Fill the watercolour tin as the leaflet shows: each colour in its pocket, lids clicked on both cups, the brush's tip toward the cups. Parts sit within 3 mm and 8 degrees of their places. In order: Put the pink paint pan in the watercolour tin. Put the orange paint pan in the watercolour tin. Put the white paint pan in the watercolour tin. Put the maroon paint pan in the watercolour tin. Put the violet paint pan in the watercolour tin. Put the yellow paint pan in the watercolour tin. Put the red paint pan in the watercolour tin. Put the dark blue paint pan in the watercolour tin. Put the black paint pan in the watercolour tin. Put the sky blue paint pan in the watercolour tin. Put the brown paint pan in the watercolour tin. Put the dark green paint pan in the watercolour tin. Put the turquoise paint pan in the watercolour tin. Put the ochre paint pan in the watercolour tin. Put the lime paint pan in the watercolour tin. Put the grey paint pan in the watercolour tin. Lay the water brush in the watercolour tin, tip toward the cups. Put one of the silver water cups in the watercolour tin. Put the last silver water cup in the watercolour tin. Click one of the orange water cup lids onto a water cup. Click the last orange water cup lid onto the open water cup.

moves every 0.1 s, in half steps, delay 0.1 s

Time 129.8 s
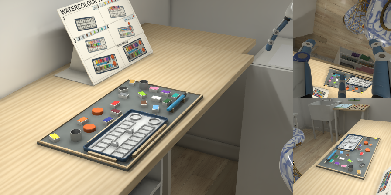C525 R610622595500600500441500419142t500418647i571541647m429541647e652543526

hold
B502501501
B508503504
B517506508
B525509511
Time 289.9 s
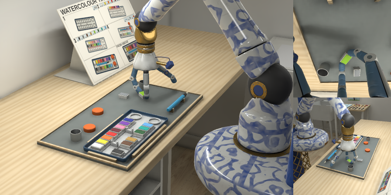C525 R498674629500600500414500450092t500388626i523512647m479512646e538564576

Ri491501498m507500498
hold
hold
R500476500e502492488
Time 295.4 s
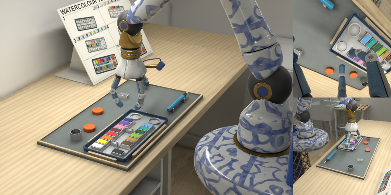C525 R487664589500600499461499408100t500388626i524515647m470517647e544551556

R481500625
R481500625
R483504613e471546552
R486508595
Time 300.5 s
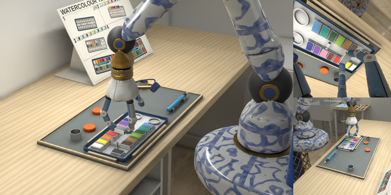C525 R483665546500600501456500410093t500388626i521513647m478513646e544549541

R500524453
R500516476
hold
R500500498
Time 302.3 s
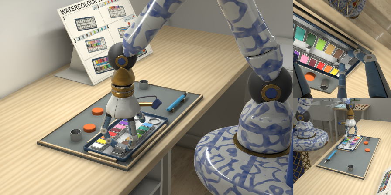C525 R484672539500600500456500410093t500388626i522513647m478513646e540550540

hold
Ri503502500m497502500
Ri504503500m496502500
Ri505503500m495503500
Ri503501500m498501500
Ri500499500m501500500
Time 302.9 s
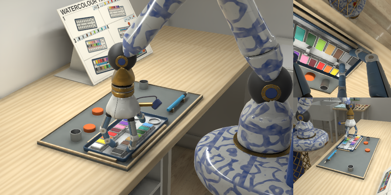C525 R484672539500600500456500410099t500388626i526516647m474515646e540550540

Rm502499500
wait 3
R500476500
R503456505i500499499
R515456523
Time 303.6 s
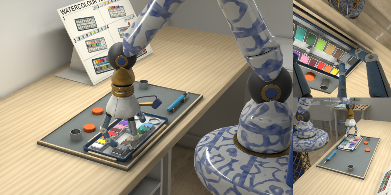C525 R483669539500600500456500410097t500388626i525515647m475515646e544549539

R527472547
R542486576500502498500
R553496594
R558498601
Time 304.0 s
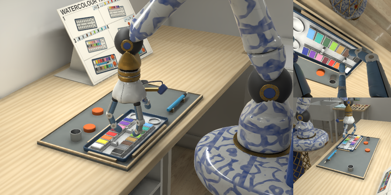C525 R489664548500600500456500410097t500388626i525514646m475515646e549546541

R560500603
R560500603
R560500603500502498500
R558500603
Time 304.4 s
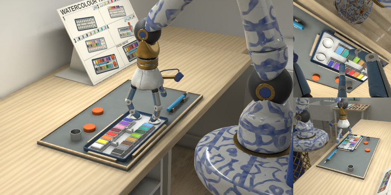C525 R501664570500600500455499411097t500388626i525514646m475515646e556545546

R558500603
R560500603
R558500601502502500500
R552502592e493506529
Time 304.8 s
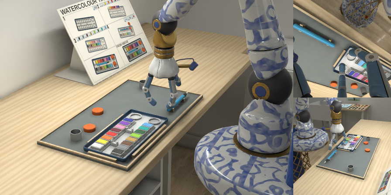C525 R513664591500600499455499411097t500388626i525514646m475515646e558545552

R546504579e491508527
R531506556
R520506536
R511504520
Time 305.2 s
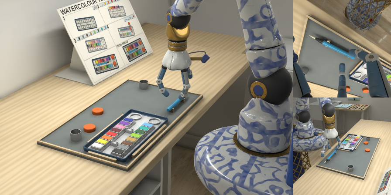C525 R523665609499600499454499411097t500388626i525514646m475515646e557547559

hold
hold
R500500500
hold
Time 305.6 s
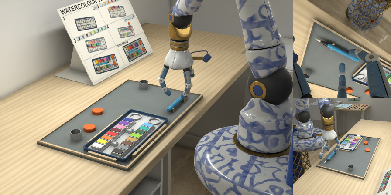C525 R524665610500600500454500411097t500388626i525514646m475515646e557547559

hold
R498510502
R498522502
R498530502
R498530502
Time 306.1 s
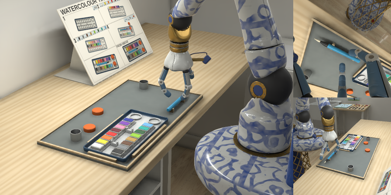C525 R523667611500600500454500411097t500388626i525514646m475515646e555548561

R500522500
R500514500
hold
R500502500
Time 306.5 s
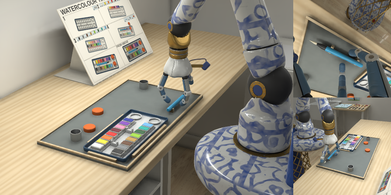C525 R523672611500600500454500411097t500388626i525514646m475515646e553550563

hold
hold
Ri491495501m508495501
Ri492496502m507495502
Ri492496501m508495501
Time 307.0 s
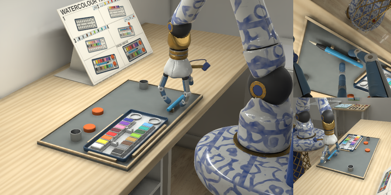C525 R523672611500600500454500411092t500388626i522512647m478513647e553550563

Ri492496499m509495499
hold
hold
Ri497498499
